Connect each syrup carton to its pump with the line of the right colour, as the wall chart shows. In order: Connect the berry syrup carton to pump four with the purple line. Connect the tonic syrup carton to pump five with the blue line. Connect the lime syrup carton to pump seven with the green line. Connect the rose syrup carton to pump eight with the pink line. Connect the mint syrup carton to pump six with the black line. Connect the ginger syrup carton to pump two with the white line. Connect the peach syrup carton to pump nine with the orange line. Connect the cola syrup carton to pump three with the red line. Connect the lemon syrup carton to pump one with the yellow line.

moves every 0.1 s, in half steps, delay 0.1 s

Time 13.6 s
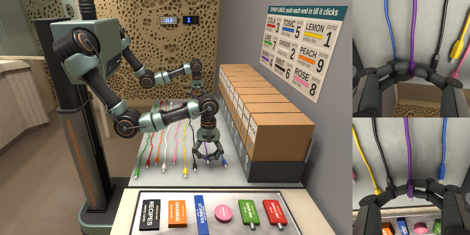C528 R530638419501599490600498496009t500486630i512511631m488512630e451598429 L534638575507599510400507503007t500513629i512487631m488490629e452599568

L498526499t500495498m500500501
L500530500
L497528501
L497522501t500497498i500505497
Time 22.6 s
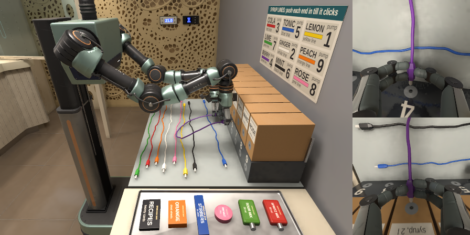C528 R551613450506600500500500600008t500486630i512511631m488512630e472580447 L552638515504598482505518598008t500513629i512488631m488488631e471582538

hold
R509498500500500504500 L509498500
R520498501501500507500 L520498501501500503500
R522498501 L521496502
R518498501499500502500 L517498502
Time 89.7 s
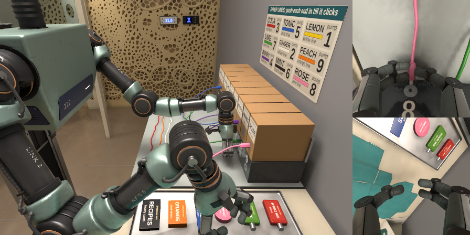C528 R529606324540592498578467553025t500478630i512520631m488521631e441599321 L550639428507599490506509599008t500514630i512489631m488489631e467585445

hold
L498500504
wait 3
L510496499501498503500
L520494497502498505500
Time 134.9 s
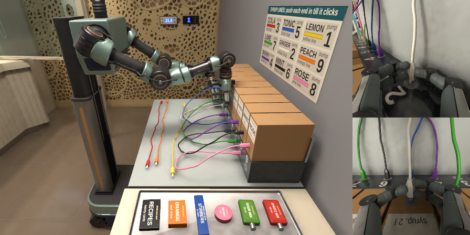C528 R559613493504600500498500600008t500486630i512511631m488511631e479571486 L561639557509569428503572569008t500514630i512489631m488488631e478579596

R503496499
hold
R503496499 L505494503
R510496499501500498500 L512494504499498497500
R516496500500500496500 L519492503500496496500
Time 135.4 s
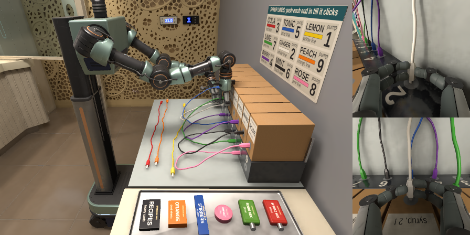C528 R560613493504600500498500600008t500486630i512511631m488511631e480570486 L561639557510569428503572569008t500514630i512489631m488488631e478579596

R519496499 L523492503500496496500
R519496499 L524494502
R523496499 L529494502
R526496498 L533494502
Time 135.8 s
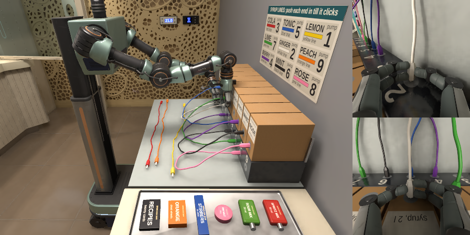C528 R561613493505600500498500600008t500486630i512511631m488511631e481568485 L562639557511569428503572569008t500514630i512489631m488488631e481576596

R526498498 L533492502
R523498499 Le526452498
L529492502502496496500
R519496499t500520485i500483489m500483489
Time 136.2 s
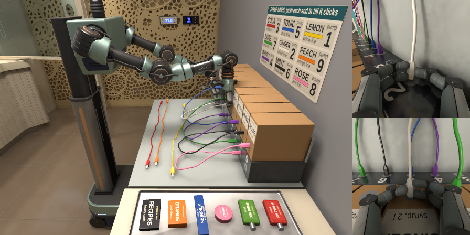C528 R562613493506600500499500600008t500486630i512511631m488511631e483565485 L563639557511568428503572569008t500514629i512489631m488488631e487565596

R512496499 L522494501e486532501
R503496499 L512494502e458572502
R496498498 L501494503
R494496499 L497494501
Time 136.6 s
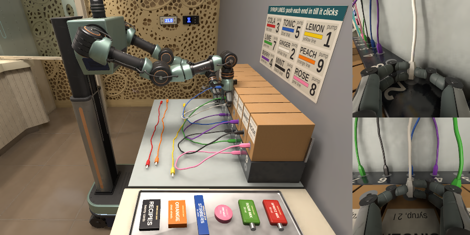C528 R562613493506600500499500600008t500486630i512511631m488511631e482567485 L563638557511569428503572570008t500514629i512489631m488488631e482574596

R492496498 L497494501
hold
hold
hold
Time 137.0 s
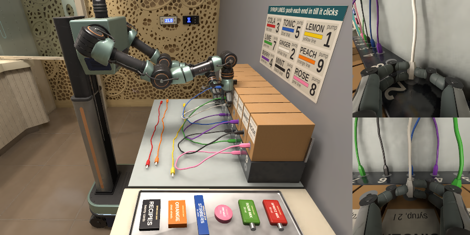C528 R562613493506600500499500600008t500486630i512511631m488511631e480570486 L563638557512569428503572570008t500514630i512489631m488488631e478579596

L498496499t500489493i500509495m500509495
L498498499500500500500t500500499i500501500m500501500
Lt500502500i500499500m500499500
Lt500503500i500497500m500497500
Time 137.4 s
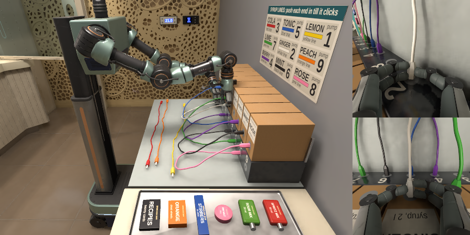C528 R562613493506600500498500600008t500486630i512511631m488511631e480570486 L563638557512569428503572569009t500514629i512488631m488488632e479578596

Lt500504500i500496500m500496500
L492498498t500508500i500492500m500491499
Lt500505500i500492500
Lm500496499
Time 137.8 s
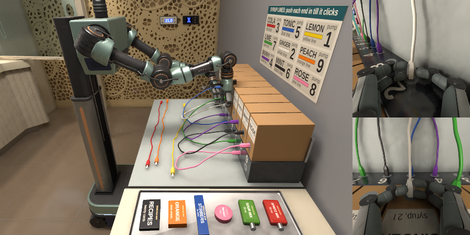C528 R562613493506600500498500600008t500486630i512511631m488511631e480570486 L563638557512569428503572570018t500519629i512484631m488484631e478579596

Li500498500m500499500
hold
Li500501500
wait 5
L496496500
hold
hold
hold
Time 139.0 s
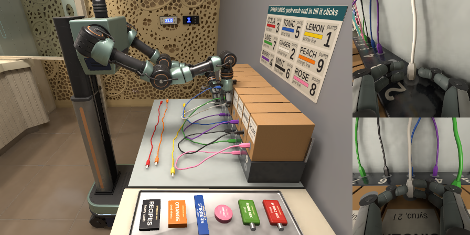C528 R562613493506600500498500600008t500486630i512511631m488511631e480570486 L563638557512569428503572570025t500522629i512480631m488479631e478579596

L496500495
L495500493499500502500t500496500i500504500m500504500
L497498494t500495500i500505500m500505500
Li500505500m500505500
Lt500497500i500505500m500505500
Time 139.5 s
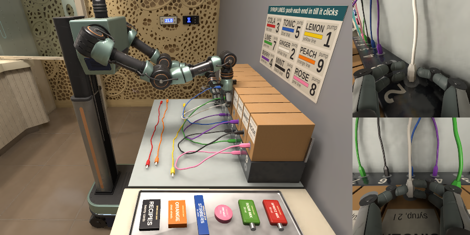C528 R562613493506600500498500600008t500486630i512511631m488511631e480570486 L563639556511569428502572569018t500518629i512483631m488483631e478579596

Lt500502500i500505500m500505500
Li500505500m500505500
Li500505500m500500499
Lt500496499i500502499m500503499
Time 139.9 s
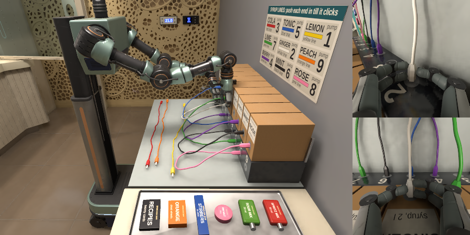C528 R562613493506600500498500600008t500486630i512511631m488511631e480570486 L563639556511569428502572569015t500519630i512488631m488487631e478579596

Lt500488494i500507495m500508495
Lt500481489i500513491m500514492
Lt500481487i500515490m500516490
Li500516491m500517491
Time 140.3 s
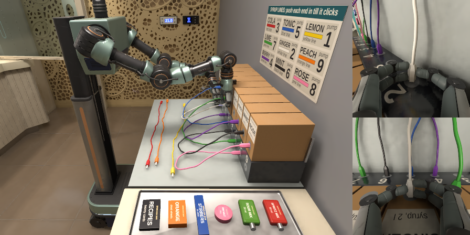C528 R562613493506600500498500600008t500486630i512511631m488511631e480570486 L563639556511569428502572569010t500516628i512489630m488488630e478579596

Lt500482489
hold
Li500516490
L496498498
hold
Rt500515489i500487492m500487492
R500496500t500506497i500495498m500495498 L501498498500498500500
R503496499t500499500i500501500m500501500 L505498498501498498500
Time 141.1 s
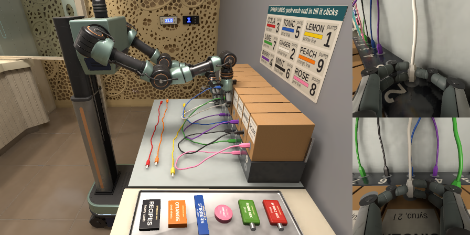C528 R562613493506600500498500600008t500486630i512511631m488511631e480570486 L563639556511569428502572569009t500515628i512489630m488488630e478579596

Rt500498500i500502500m500502500 L512496499
Rt500496500i500504500m500504500 L517496498
Rt500495500i500504500m500505500 L521496500
Rt500494499i500508499m500508499 L516496500
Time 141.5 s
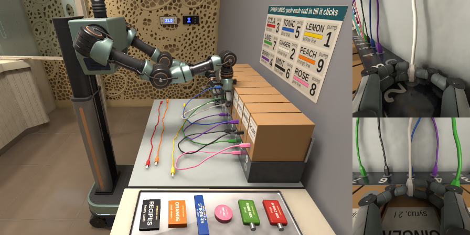C528 R562612493506600500498500600014t500483630i512514631m488514632e481569486 L564639556512569428502572569009t500515628i512489630m488488630e482573595

Rt500496499i500506499 L518496501
L519496499
hold
hold
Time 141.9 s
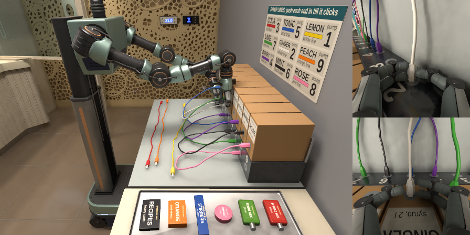C528 R561612493507600500498500600024t500478629i512520630m488520631e481568486 L564639556512568428503572569009t500515628i512489630m488488629e486566595

L513496500e481530501
Rt500501500 L502496501e458570502
L496496500e461558502
L491496500e483522502
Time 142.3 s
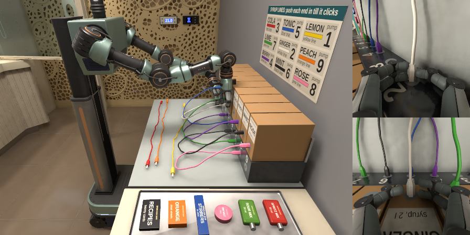C528 R561612493506600500499500600025t500478629i512520630m488521631e481569486 L564639556513569429503572570009t500515628i512489630m488488630e481575595

hold
hold
hold
Rm500499500 L496496498t500489494i500509495m500509495
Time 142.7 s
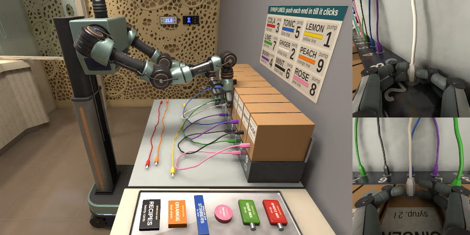C528 R562613493507600500498500600024t500479629i512520630m488521630e480570486 L564639556513569429503572570009t500515628i512490630m488489630e479578596

L496496498500500500500t500499500i500501500m500501500
Lt500501500i500499500m500499500
Lt500502499i500498499m500497500
Lt500503499i500497499m500496500
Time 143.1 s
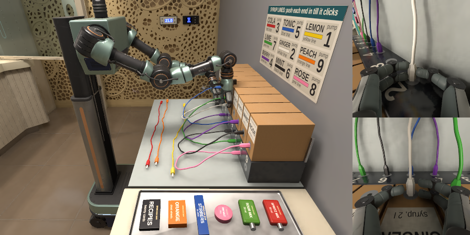C528 R562613493507600500498500600024t500479629i512520630m488520631e480570486 L564638556513569429502572570013t500518629i512488631m488487630e479578596

L494498499t500506500i500492499m500493500
Lt500506501m500494500
Lt500502500i500495500
Lt500499500
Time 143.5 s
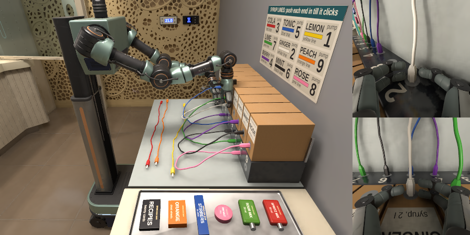C528 R562613493507600500498500600024t500479629i512520630m488520631e480570486 L563639556513569429502572570025t500523629i512480630m488480630e478579596

Lt500498500
Li500499501
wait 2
L498498499
L501498498t500496500i500504500m500504500
Lt500495500i500505499m500505500
L498498499i500505499
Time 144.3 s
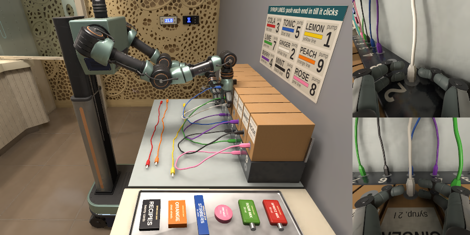C528 R562613493507600500498500600024t500479629i512520630m488520631e480570486 L564639556513569429502572570023t500521629i512480631m488481630e479578596

Lt500502500i500505500m500505500
Li500505500m500505500
Rm500500501 Lt500502500i500504500m500505500
Li500505500m500499500
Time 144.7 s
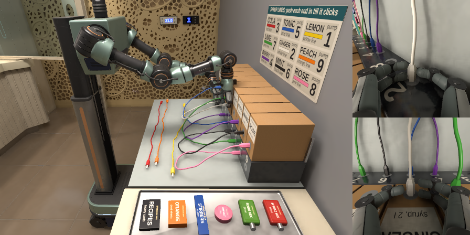C528 R562613493507600500498500600024t500479629i512520630m488520631e480570486 L564639556513569428503572569016t500520629i512486630m488486630e479578596

Li500505500
Lt500498500i500500499m500501500
Rm500500499 Lt500491496i500505497m500507497
Lt500487494i500508495m500511495
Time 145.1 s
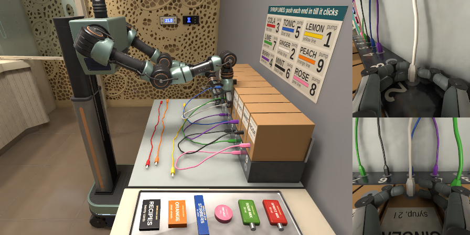C528 R562612493507600500498500600024t500479629i512520630m488520631e480570486 L564639556513569429502572570014t500519629i512489631m488487631e479578596

Lt500488493i500510494m500511494
Lt500487493i500511494m500512494
hold
Lt500486493i500512494m500513494
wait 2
Lt500485491i500513492m500514492
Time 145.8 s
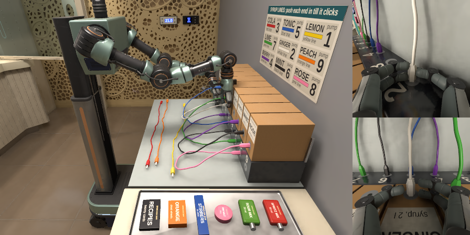C528 R562613493507600500498500600024t500479629i512520630m488520630e480570486 L564639556513569429503572570009t500516629i512490630m488489630e479578596

Lt500483489i500515491m500516491
Lt500481488i500516490m500517490
hold
hold
L498498499
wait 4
L504498500
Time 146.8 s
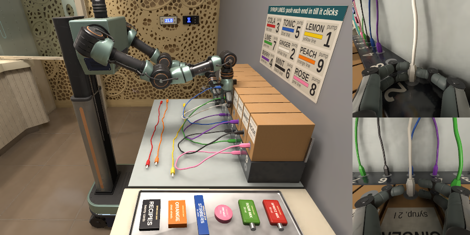C528 R562613493507600500498500600024t500479629i512520630m488520630e480570486 L564639556513569429503572570009t500516629i512490630m488489630e479578596

L512498499
R500500500 L516498500
L518498501
L520496501
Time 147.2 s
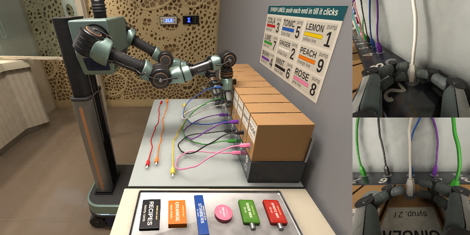C528 R561612493507600500498500600024t500479629i512520630m488520630e480569486 L564639556512569428503572569009t500516628i512490630m488489630e482573595

hold
L520494501
L518494501e504494500
L512496502e481530501
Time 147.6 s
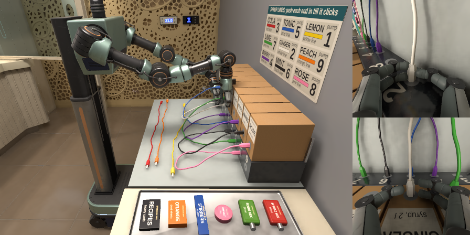C528 R561612493506600500498500600024t500479629i512520630m488520630e481568486 L564639556512569428502572569009t500515628i512490630m488488629e486566595

L502496501e462562502
L496496503e467546503
L493496501499500502500
hold
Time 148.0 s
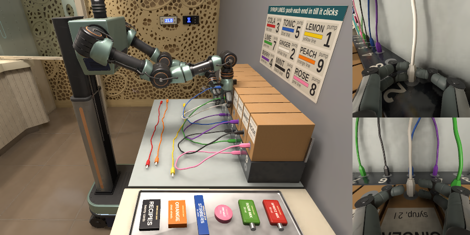C528 R562613493506600500499500600024t500479629i512520630m488520630e481569486 L564639556513569429503572570009t500515628i512490630m488488630e480578596

hold
hold
hold
hold
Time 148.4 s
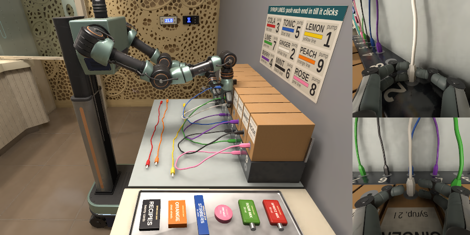C528 R562613493507600500498500600024t500479629i512520630m488520630e480570486 L564639556513569428502572569009t500515628i512490631m488488630e479578596

L494498499
L493498501
Rm500500501
hold
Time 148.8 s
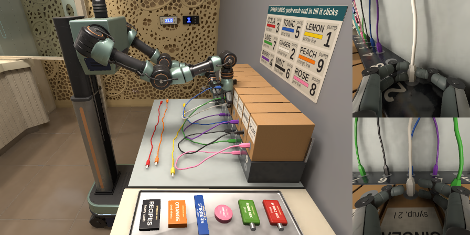C528 R562613493507600500498500600024t500479629i512520630m488520631e480570486 L564639556513569428502572569009t500515628i512490631m488488630e478579596

hold
Lt500490494i500509495m500509495
L496498500t500500499i500501500m500501500
R498498499 Lt500501500i500499500m500499500
R498496499 L495498502t500502500i500498500m500498500
R498494499 L492492514t500503499i500497499m500497499
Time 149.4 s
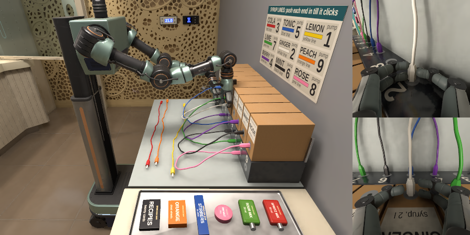C528 R562613493507600500498500600024t500479629i512520630m488520631e480570486 L564639556513569428502572569013t500518629i512488632m488487631e479578596

R497490501 L490484531t500507500i500490499m500492500
R490480501503500499500m500500499 L485470553t500507501i500487499m500490500
R481472501506500497500 L478458570t500504501i500490499
R465472497514502491500 L472444573i500496500m500496500
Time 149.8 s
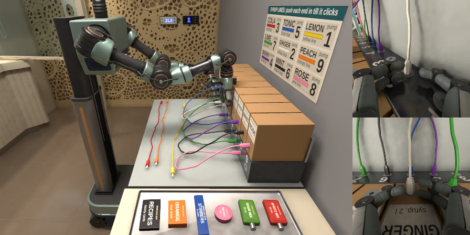C528 R561609493508600502498498600024t500479629i512520630m488520631e479572486 L561634567513569429502572570030t500524629i512477631m488478630e474583602

R453476495524504485500 L464432567m500499500
R445484484530512482500 L457418554500498500500i500501500
R443490471533524481500 L452406542500496500500t500497500i500502500m500502500
R446494457529540488500 L452412538502484505500i500502499
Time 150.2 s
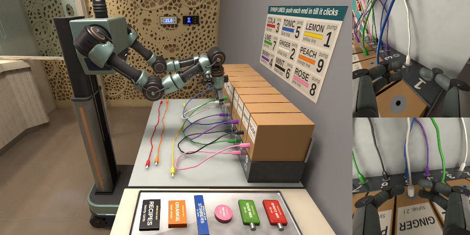C528 R552606492520596518504481598024t500479629i512520630m488520630e471583482 L554620579514569429501572570031t500524629i512476631m488477630e468587610

R456498447522554496500 L458434536503470511500t500499500i500501500m500501500
R465500438517564502500 L464458537508456515500t500498499i500503499m500503499
R467500435517568507500 L468478539510442519500t500501500i500500501m500501500
R467498435516570509500 L468490539510434519500t500498499i500503499m500503499
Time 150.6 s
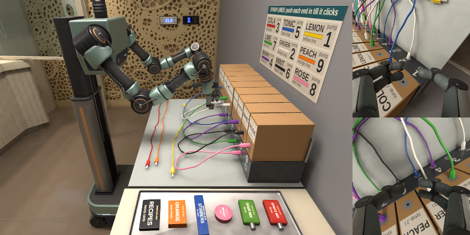C528 R543605480531592522542466584024t500479629i512520630m488520630e459594471 L546607587525574438477567571026t500522629i512478630m488479630e458591621

R467500435516570509500 L468492539512432520500t500501501i500500501m500500501
R467500435514568508500 L469492540511432522500t500498499i500503499m500502499
R468500433514568508500 L471492541511430522500t500500501i500500501m500500501
R468500433514568508500 L472494539511430522500
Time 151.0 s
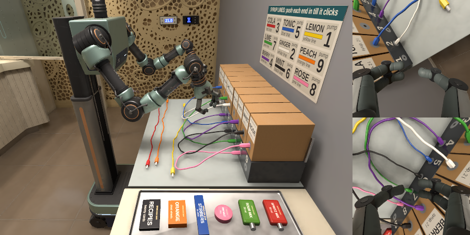C528 R537605466536592515579462549024t500479629i512520630m488520630e452597458 L540606597539583461436555553024t500521629i512480630m488480630e448594627

R469500436514568508500 L472494539511432522500
R471498444514562508500 L474494536510438519500
R477498454512550504500 L480494528510450515500
R484498471508532502500 L488496518506468510500
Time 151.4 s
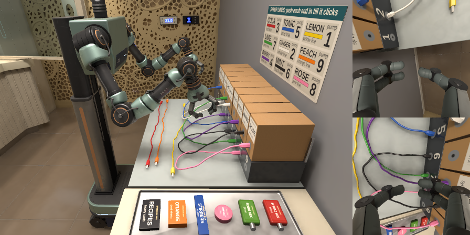C528 R531605453536593507593464504024t500479629i512520630m488520630e445597444 L535606605539591487411541520025t500522630i512479631m488480631e446596625

R492498489
L498498504502498501500
hold
hold
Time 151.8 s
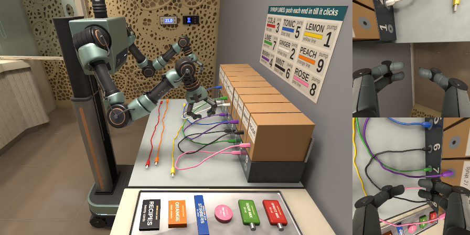C528 R529605451536593506593464494024t500479629i512520630m488520630e443596440 L534605607537593493408538512025t500522630i512479631m488480631e448597622

L496498498500500500500
hold
R498498499 L497498501 B499499500
B492496500
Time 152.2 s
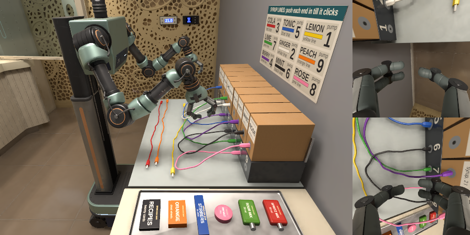C528 R529605451536593506593464494024t500479629i512520630m488520630e443596440 L534605607537593493408538512025t500522630i512479631m488480631e448597622

B480490500
B467483500
B457478500
B450474500
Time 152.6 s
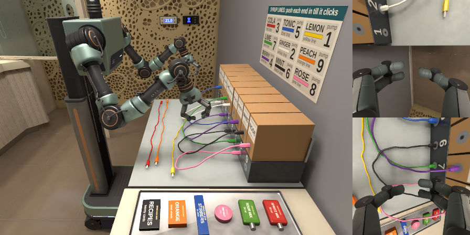C528 R517605445536593506593464494024t500479629i512520630m488520630e429596433 L521606601537593493408537512025t500522630i512479631m488480631e435597616

R496498495500500500500 B446473501
B446472501
R505502503 B447473500
B455477500
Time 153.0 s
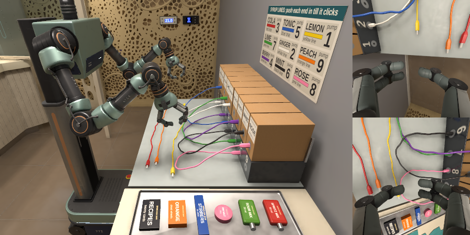C528 R493605433536593506593464494024t500479629i512520630m488520630e407596423 L497605590537593493408538512025t500522630i512479631m488480631e412597605

B462481500
B474487500
B486493500
hold
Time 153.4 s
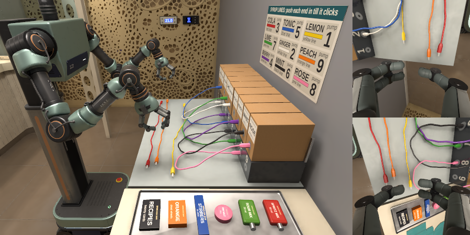C528 R480605427536593506593464494024t500479629i512520630m488520630e395596417 L484605584537593493408538512025t500522630i512479631m488480631e399597599

hold
hold
hold
hold
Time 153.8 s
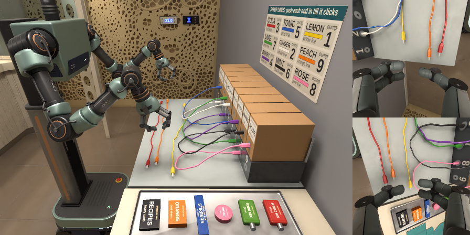C528 R482606428536593506593465494024t500479629i512520630m488520630e395596418 L486606585537593493408537512025t500522630i512479631m488480631e400597599

hold
hold
hold
hold
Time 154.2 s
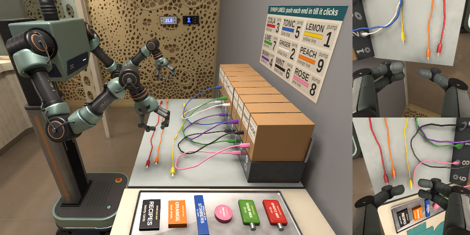C528 R481606428536593506593464494024t500479629i512520630m488520630e395596417 L485605584537593493408538512025t500522630i512479631m488480631e399597599

R497502501 L497502501
R490524501494500506500 L493524501501500507500
R485550503489502512500 L489550499500500516500
R484572505484502517500 L489574499500502525500
